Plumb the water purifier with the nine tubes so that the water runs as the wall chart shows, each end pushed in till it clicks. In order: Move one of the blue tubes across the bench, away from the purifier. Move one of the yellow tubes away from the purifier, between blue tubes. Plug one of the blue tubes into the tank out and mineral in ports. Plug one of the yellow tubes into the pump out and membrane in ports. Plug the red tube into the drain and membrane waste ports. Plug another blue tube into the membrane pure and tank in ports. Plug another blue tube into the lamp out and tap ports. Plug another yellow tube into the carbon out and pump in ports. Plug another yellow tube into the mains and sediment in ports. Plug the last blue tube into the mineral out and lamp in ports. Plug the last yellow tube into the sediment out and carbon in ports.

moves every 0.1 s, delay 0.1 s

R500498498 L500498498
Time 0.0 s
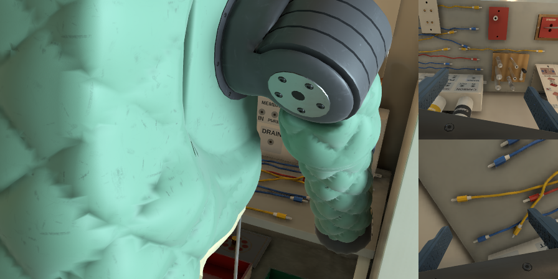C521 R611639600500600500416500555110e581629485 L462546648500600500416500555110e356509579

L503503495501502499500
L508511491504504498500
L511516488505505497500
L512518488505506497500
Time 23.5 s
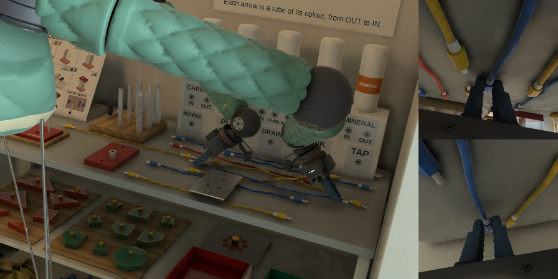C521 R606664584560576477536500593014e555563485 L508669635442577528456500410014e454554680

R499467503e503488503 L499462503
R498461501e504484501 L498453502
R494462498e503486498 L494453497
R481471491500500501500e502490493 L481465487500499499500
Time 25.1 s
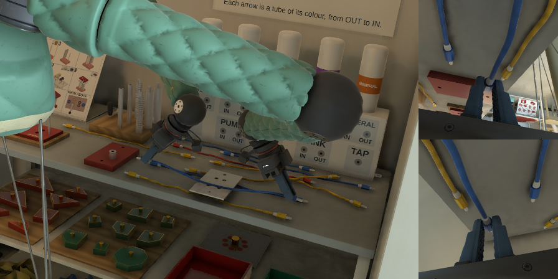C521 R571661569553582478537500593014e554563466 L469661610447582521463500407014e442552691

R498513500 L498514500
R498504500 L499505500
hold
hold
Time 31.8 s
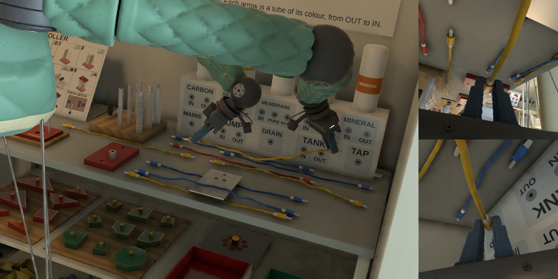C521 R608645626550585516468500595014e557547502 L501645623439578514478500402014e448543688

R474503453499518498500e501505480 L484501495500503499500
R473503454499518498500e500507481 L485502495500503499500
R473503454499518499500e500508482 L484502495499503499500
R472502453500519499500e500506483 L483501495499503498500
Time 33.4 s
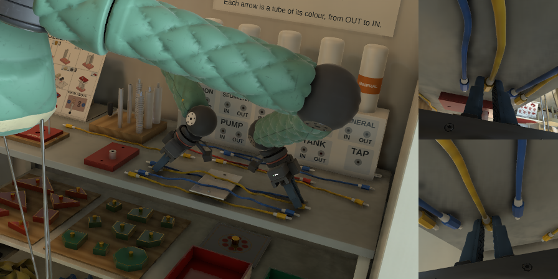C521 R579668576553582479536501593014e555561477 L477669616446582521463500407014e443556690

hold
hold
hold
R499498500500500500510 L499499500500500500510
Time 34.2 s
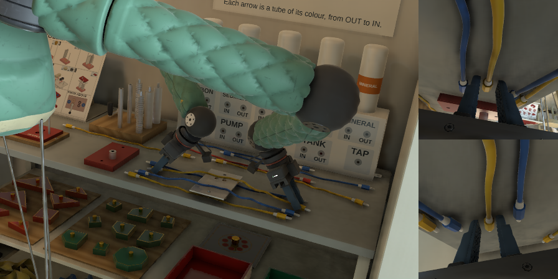C521 R578669576553582479536500593024e555561477 L477669615447582521464500407024e443556690

R496494502 L502494499
R493488504 L506489499
R496481509500500499500 L515482503
R503478514 L524478509
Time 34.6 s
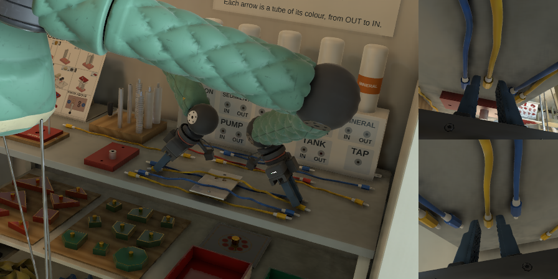C521 R577666577553582479536500593024e555561477 L479666615447582521463500407024e444555690

R520483521499500499500e502493524 L529483519500501501500
R535490526499499498500e501496531 L530490528501501502500
R543493530e499501532 L532494533501501502500
R544493529499499498500e498503534 L534494534
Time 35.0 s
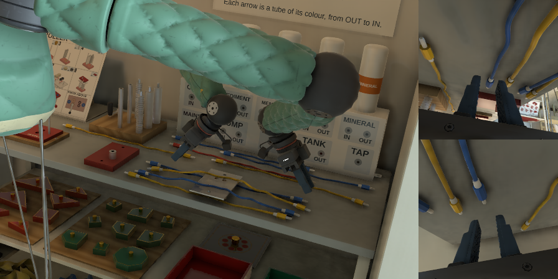C521 R588660586555581479536501593024e556557484 L493660624445581522463500407024e446550689

R543492529e497503536 L534493534501501501500
R542492529500499498500e496503540 L534492534501501502500
R542492529500499497500 L534492533501501501500
R543491530500498497500 L536493533501502501500
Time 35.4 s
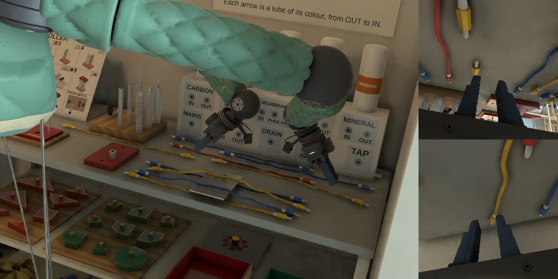C521 R608658598557579478535501594024e556556496 L509658639443579523462500408024e449548687

R541492531e489511546 L536493533501502501500
R540493530500499498500e487510551 L536493532501501501500
R537494529499499497500e484512554 L534494531501501501500
R530497524e482516549 L528498526501501501500
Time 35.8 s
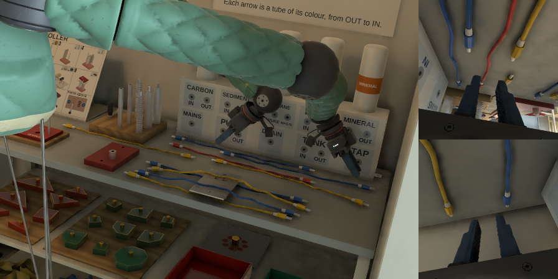C521 R627655611559578478534501594024e553558512 L525655652442577525460499408024e454547681

R518502515e483517537 L516504515
R506507505e486517525 L505508505
R499506500 L499506500
hold
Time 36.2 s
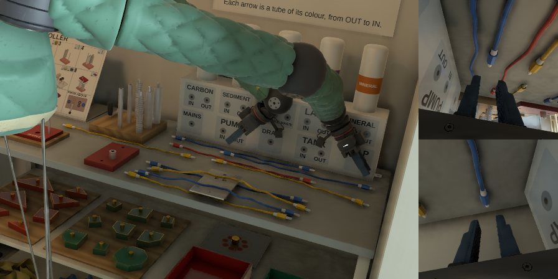C521 R634658617560577478533501594024e550561523 L532658658441577526460500408024e458549677

hold
L499500500
R499500500 L499501500
R500505500500501499500 L499506500500499500500
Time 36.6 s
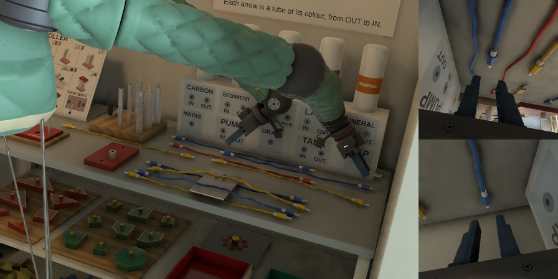C521 R634658617560577478533501594024e550561524 L532658658441577526460500409024e459550676

R500511499500503499500 L498512500500498500500
R500518499500503500500 L498519500500498500500
R499521500500502500500 L498522501500498500500
R498518500 L498519500
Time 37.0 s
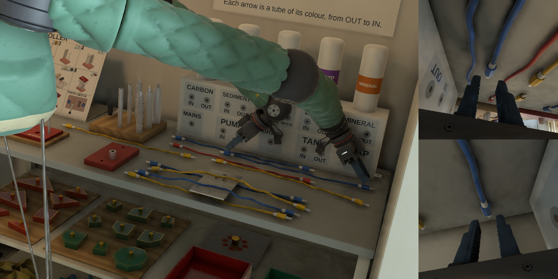C521 R635665617560577476536501593024e548565527 L532665658440577524462500408024e459554675

R498510499 L499511500
R498503499 L498504499
hold
hold
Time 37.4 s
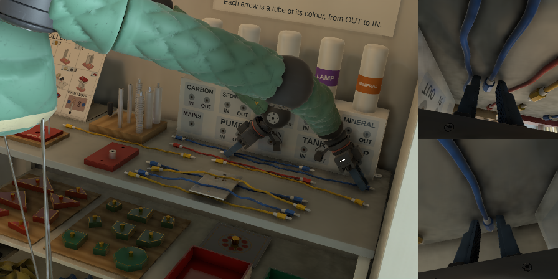C521 R635669616560576476537500593024e545569529 L532669658440577524463500407024e460558673

R499498500500500500477 L498500500500500500476
hold
hold
R498498500
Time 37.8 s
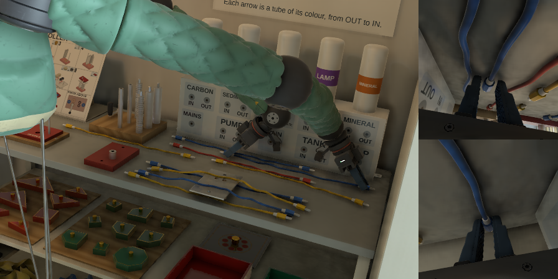C521 R635669616560577476537500593014e545570529 L532669658440576524463500407014e460558672

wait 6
R498497500
hold
hold
hold
R498491499 L498494500
R498483499e497497510 L499486500
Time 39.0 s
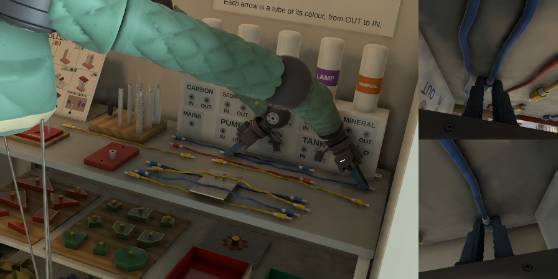C521 R635669617560577476537500593013e545570529 L532669658440576524463500407013e460558672

R500472499500496500500e503489504 L503476499500504499500
R502465499500492500500 L506472497500508500500
R504469498500487500500 L511478496500513500500
R505477498500483500500 L516488494500517500500
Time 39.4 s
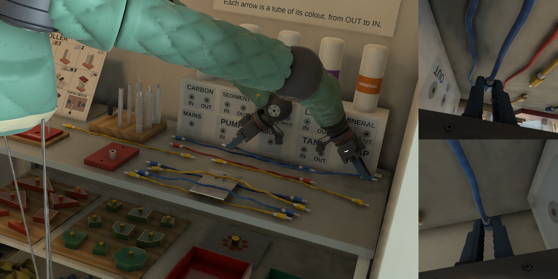C521 R636659616561576480531500595013e550562523 L533662658442577527457500410013e460552674

R506482499500481500500 L519494494500519500500
R505483499500481500500e505493488 L519496494500519500500
R504483500501482500500e504493488 L519497494500519500500
R502482501500482501500e503495489 L520496494500519500500
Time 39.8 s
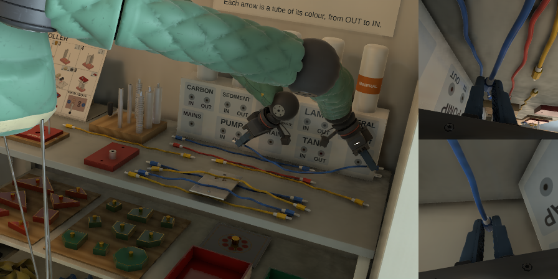C521 R638651616565576496505501600013e554555512 L541659655451577542435500424013e465549669

R499482501500481500500e503496488 L522496493500519499500
R498482501500481500500e503496490 L522496492500519499500
R497484501500481500500e502497491 L524496491500519499500
R496483503500481500500e501497491 L526496490500519500500
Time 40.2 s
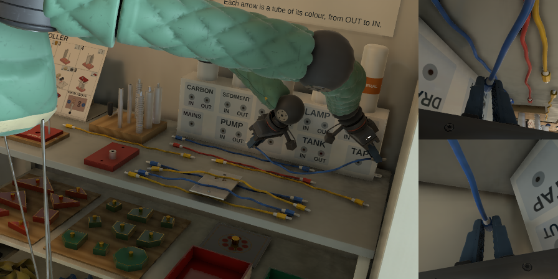C521 R639645616563576514478500598013e557549502 L551658652464577554417500445013e470546663

R495482502500481500500e501495491 L528496490500519500500
R492483503500482501500 L529497490500519499500
R491484503500482501500 L529496489500519499500
R490483505500481500500 L530495488500519499500
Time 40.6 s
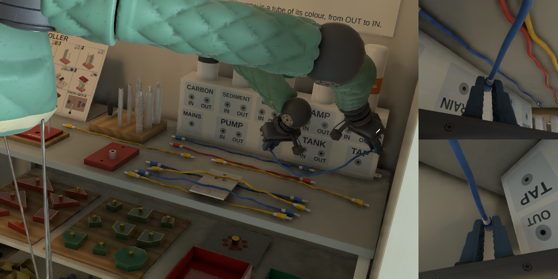C521 R638638617556577531451500587013e558544493 L564657647481577561404500471013e475544655

R489482504500481500500 L532495488500519500500
R487483504500481500500e501493501 L534496487500519500500
R486484504501482500500 L534496486500519499500e510520477
R485483505500482500500 L535496486500519499500e508523478
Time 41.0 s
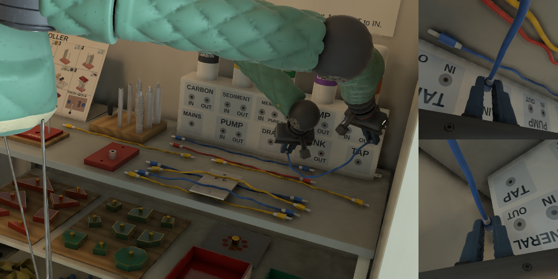C521 R634632619546577545429501571013e559539487 L578656642498577564400499499013e479543648

R484484505500482501500 L535496485500519499500e510522475
R485485505500484501500 L535497485500519499500e510519473
R488491507500485500500 L532501492500516499500
R489495512500485500500 L527505498500513500500e505529475
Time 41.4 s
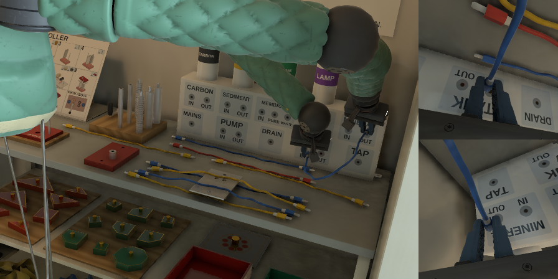C521 R628626621532577556414500550013e559536483 L594655635517576562403500526013e481547642

R494502513500491500500 L516508505499507500500e500536483
R499505512 L506509509
R499504507 L500505508
hold
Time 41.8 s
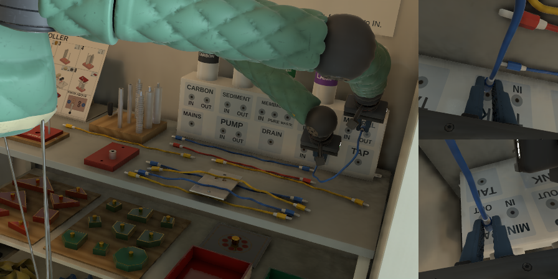C521 R627627626524576560407499538013e559540486 L602658636524577559407499538013e481554638

hold
hold
R498498500
hold
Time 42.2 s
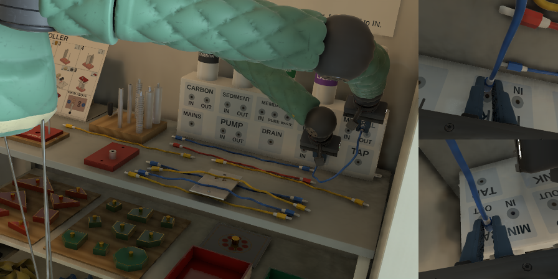C521 R627627626524576560408500538013e559540486 L603658636524577559407500538013e481555638

L498499501
hold
hold
hold
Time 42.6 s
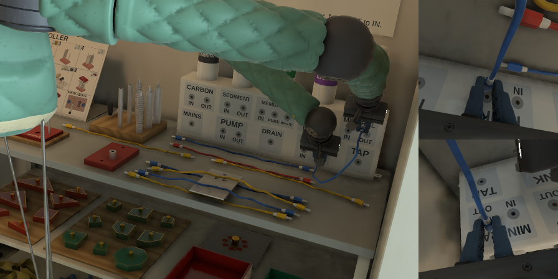C521 R627627627524576560408500538013e559540486 L603659636524577559407500538013e481555638

hold
hold
hold
hold
hold
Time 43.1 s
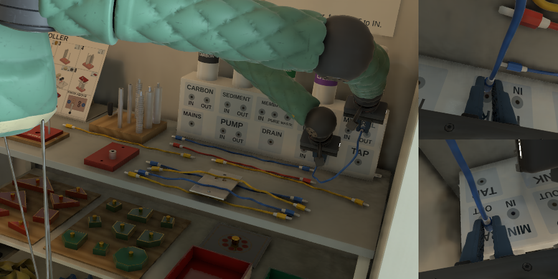C521 R627627627524576560408500538013e559540486 L602659636524577559407500538013e481555638

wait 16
L497497502
L496495504
L496495506
L497496506
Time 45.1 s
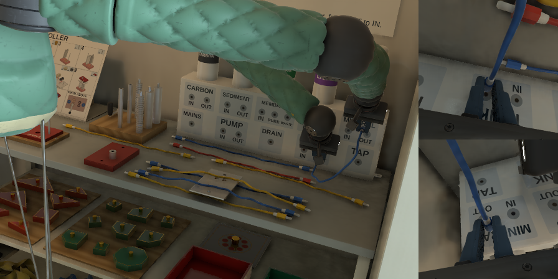C521 R627627627524576560408500538013e559540486 L602658638524577559407500538013e481554639

L499497507
L500498507
L501498508
L502498509
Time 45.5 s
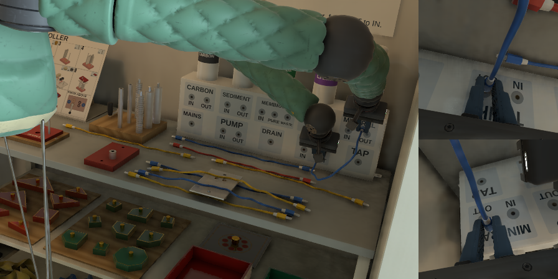C521 R627627627524576560408500538013e559540486 L602658641524577559407500537013e481554641

L502498511
L503498513
L502498512
L503498513
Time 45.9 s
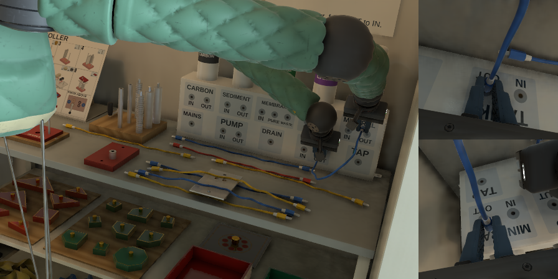C521 R627627626524576560408500538013e559540486 L604658643523578559407499537013e481555640

hold
L501498507
L500498504
L499498501
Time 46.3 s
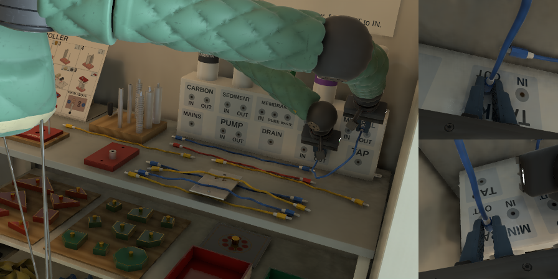C521 R627627627524576560408500538013e559540487 L604658644523578558407499537013e481555640

L498498501
hold
hold
hold
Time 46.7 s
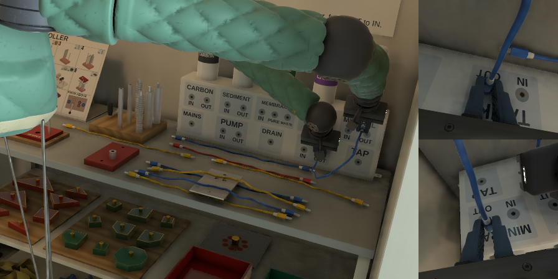C521 R627627627524576560408500538013e559540487 L604658644524577559407500538013e480555640

hold
hold
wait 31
L498498501501500500510
hold
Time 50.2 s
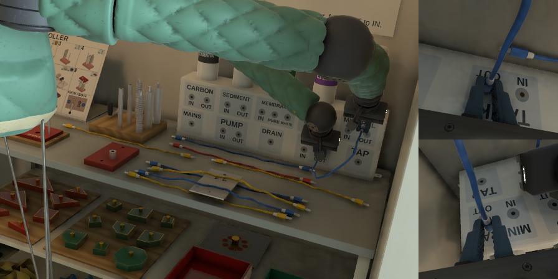C521 R627627627524576560408500538013e559540486 L604658644524577559407500538013e480555640

L498498500
hold
hold
hold
hold
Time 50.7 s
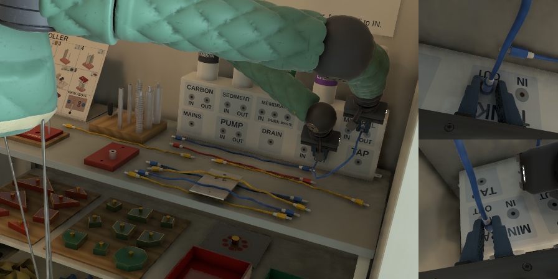C521 R627627627524576560408500538013e559540486 L604658644524576560407499538023e481555640

L498498499
L497496497
L496491495
L493483492
L485473489
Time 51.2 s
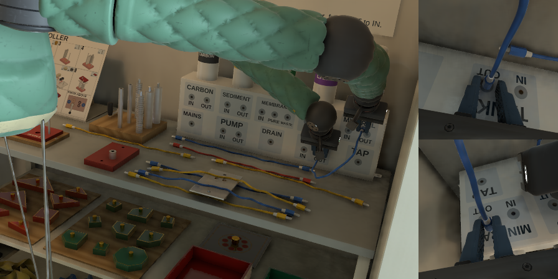C521 R627627627524576560408500538013e559540486 L603656643524576560407499538023e481554641

R496497500 L477464490
R492497501 L469459495
R485499502499499500500 L465459498
R476501504 L465461501
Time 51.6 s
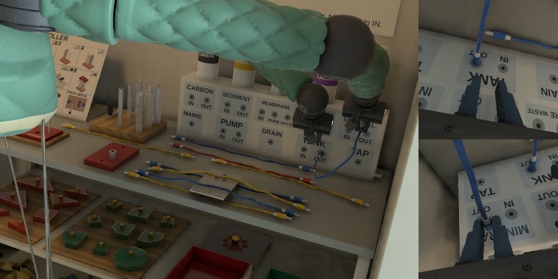C521 R626627627524576560407500538013e559540486 L593641639525576560407500538023e477540652

R473504506 L470468501
R478511509e498510516 L479478500
R485516509e498514521 L488487500
R492514507 L494494500
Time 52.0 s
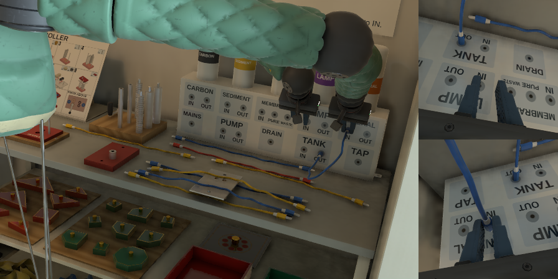C521 R616631630524577560407500537013e559539487 L582629640525576560407500538023e471528663

R498508503 L498497501
R498502502
L498498500500500499500
hold
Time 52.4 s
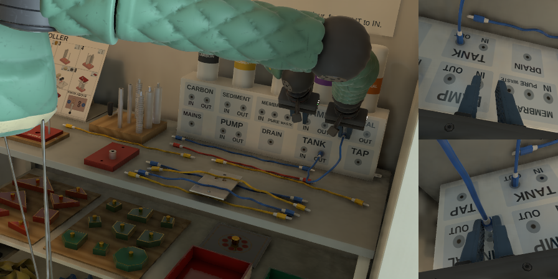C521 R616635632523577559407500537013e559541490 L582629640524576560407500538023e471527663

hold
hold
hold
hold
hold
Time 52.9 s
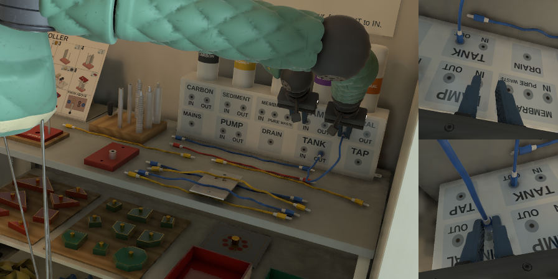C521 R616634632524577559407500537013e559541490 L582629640525576560407500538023e470527664

hold
hold
hold
hold
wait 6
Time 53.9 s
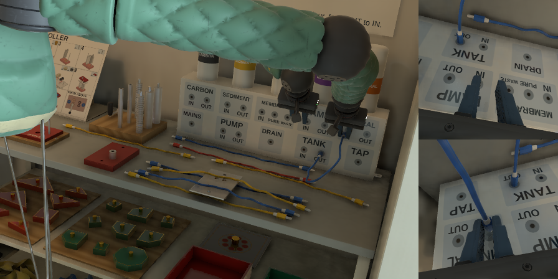C521 R616634632524577559407500537013e559541490 L582629640525576560407500538023e470527664

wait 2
R500497500
R502496501
R503496502
R502497503
R501497504
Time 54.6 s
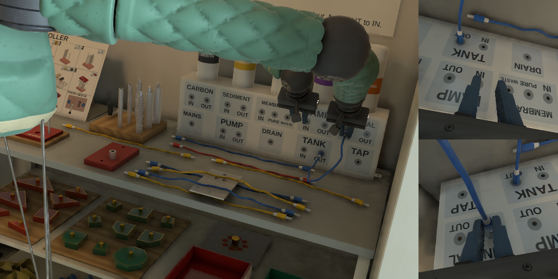C521 R617634632524577559407500537013e559541490 L582629640525576560407500538023e470526664

R500497506
R500498508
R501498509
R502498510
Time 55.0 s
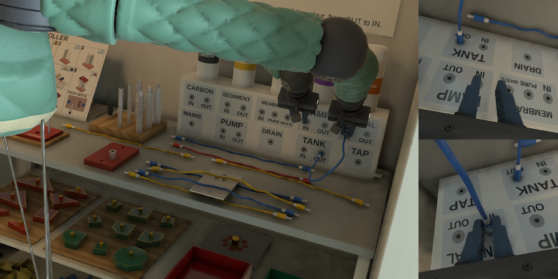C521 R619634635523577559407500537013e558542493 L582629640525576560407500538023e470526664

R502498512
R502498511
R502498511501500499500
R502498508
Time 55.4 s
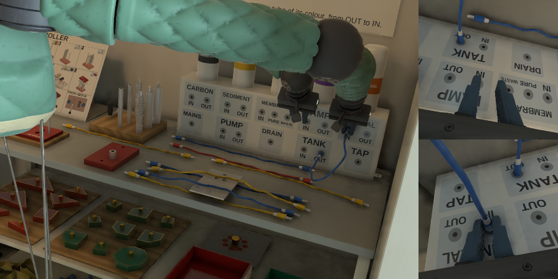C521 R620634638523578559407500537013e558544497 L582628639525576560407500538023e471527664

hold
R500498503e498508512
R498498501
R498498500
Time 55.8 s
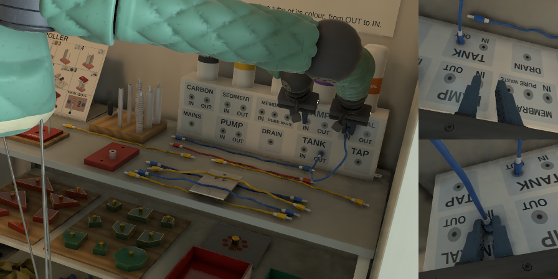C521 R620634638523578559407500537013e558544498 L582629639525576560407500538023e471527664

hold
hold
R497497499
hold
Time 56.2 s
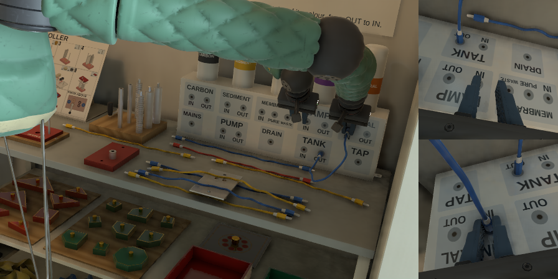C521 R620634638523577559407500537013e558543497 L582629640524576560407500538023e470527664

R497497499500500500500
hold
R497497499500500500510
hold
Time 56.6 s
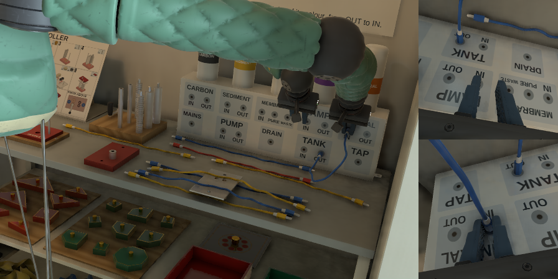C521 R620634638523577559407500537013e558542496 L582629640524576560407500538023e470526664

hold
hold
hold
R497495499
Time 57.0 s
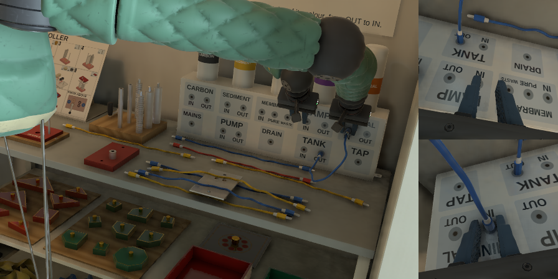C521 R620633637523577560407500537023e558542496 L582629640525576560407500538023e470526664

R496490495
R495484484500504499500
R495480473500508499500 L497497500
R496482469500511500500e502488484 L488496496500495500500
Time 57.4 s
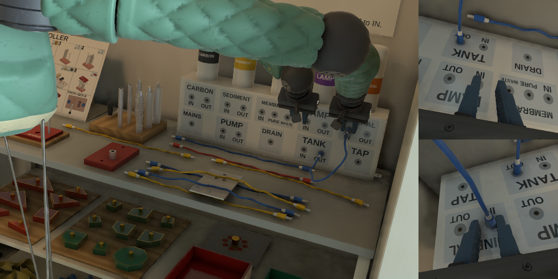C521 R619629633526577559409500540023e559539492 L582629640525576560407500538023e470526664

R498491471500513500500e501494490 L476496491500488500500
R500497474500514500500e500500492 L468496489500484500500
R501498474500514500500e500502492 L464496489500482500500
R500498473499515500500e499506489 L464497489500482500500
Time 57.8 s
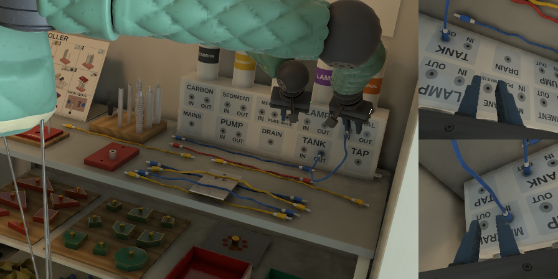C521 R619626620537576553418500557023e559533481 L572627636514576563402500521023e470526664

R500498469499516500500e499507487 L464497489500482500500
R501498468500518500500 L465496490500481500500
R501498469500518500500 L467497490500482501500
R501497473500518500500 L470497493500482501500
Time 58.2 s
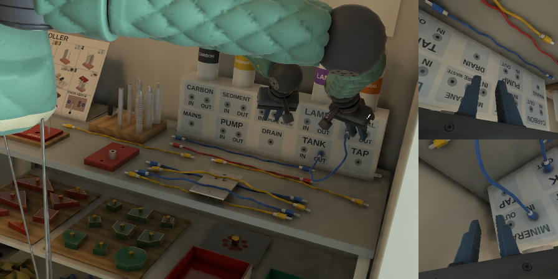C521 R620626607549577542435500576023e558534472 L557626632497576564400501494023e469527666

R501498474500519500500e500507500 L470498495500482500500
R501498477499519500500 L472498496500482500500
R501497479499519499500 L473498497500482500500
R501498482499519499500e500506508 L475498498500482501500e501505499
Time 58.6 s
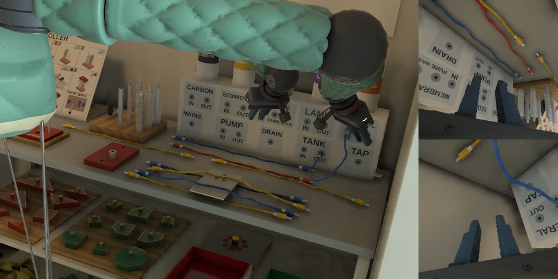C521 R621625596558577527458500591023e558535467 L546626630480576561405501469023e467530669

R500500483500519500500e501508513 L476500499500482501500e503497496
R501501486500519500500e501509516 L478501500500482500500e502499497
R501504488500519500500e501511520 L480504502500483500500e502504500
R500507492500519500500e501512523 L482508504499483500500e502502498
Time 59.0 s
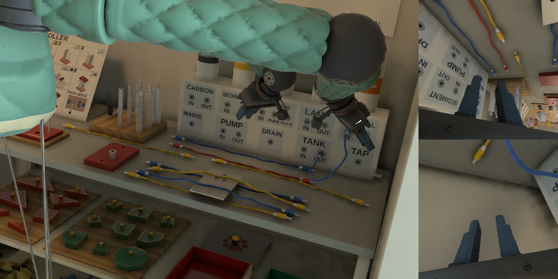C521 R622626589564577510485500599023e558537468 L536627630465576554417501445023e466528670

R500511494499519500500e501514528 L483511505499483500500e502507498
R500515496499519500500 L485515506500482500500
R499517499500518499500 L487518508500482500500
R499521501500519499500 L488522510500482500500
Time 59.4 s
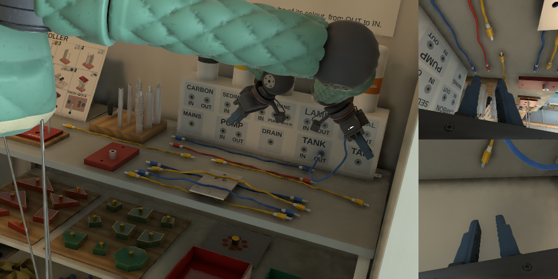C521 R622632587563577491514500599023e558541476 L530633632452577543434500425023e464529672

R499524504500519500500e497524542 L490525510500483500500
R499527506500518500500e495525543 L490528511500483500500
R499529506500518499500e493528544 L491529512500483499500
R499529506500518499500 L492529511500484499500
